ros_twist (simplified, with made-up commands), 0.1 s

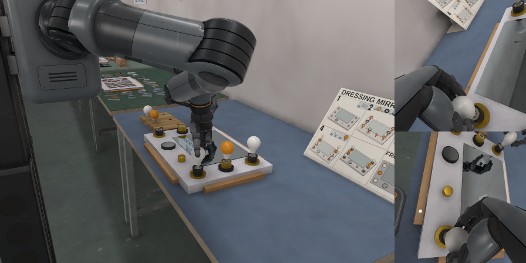R 398 -111 110, -15 -39 -91, 49 77 -41, 39, tips 17 16 124, 26 72 125, 6 70 126, -13 40 67. L 607 256 110, -7 5 -100, -83 56 9, 37, tips 18 -18 124, 26 -72 124, 6 -71 125, -14 -43 57. Base. Camera 19 -869 507, 41 84 -36, 90 -44 1

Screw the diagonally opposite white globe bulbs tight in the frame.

right_twist: {linear: {x: 0.005, y: -0.008, z: -0.003}, angular: {x: 0.00, y: 0.00, z: -1.68}}
right_gripper: {position: 0.023}
right_thumb: {thumb_x: 0.009, thumb_y: 0.077, thumb_z: -0.010}
right_index: {index_x: -0.001, index_y: -0.026, index_z: -0.008}
right_middle: {middle_x: 0.000, middle_y: -0.035, middle_z: -0.016}
right_ring: {ring_x: 0.000, ring_y: 0.000, ring_z: -0.011}
left_twist: {linear: {x: 0.001, y: 0.010, z: -0.004}, angular: {x: 0.01, y: -0.01, z: -1.60}}
left_gripper: {position: 0.022}
left_thumb: {thumb_x: 0.000, thumb_y: 0.000, thumb_z: 0.000}
left_index: {index_x: 0.000, index_y: 0.000, index_z: 0.000}
left_middle: {middle_x: 0.000, middle_y: 0.000, middle_z: 0.000}
left_ring: {ring_x: 0.000, ring_y: 0.000, ring_z: 0.000}
cmd_vel: {linear: {x: 0.000, y: 0.000}, angular: {z: 0.00}}
